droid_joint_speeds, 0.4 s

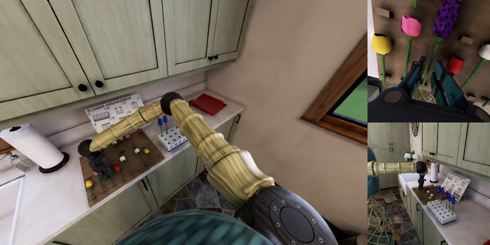R joints 92 9 67 88 100 70 68, 686 149 44, -13 -2 -99, 13 -99 0, 22. Torso joints 832. Base. Camera 123 -45 770, 65 -41 -64, -53 -85 0

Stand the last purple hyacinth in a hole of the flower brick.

[-0.02, -0.01, -0.01, -0.02, -0.01, -0.01, -0.03, 0.80, 0.000, 0.000, 0.000, 0.000]
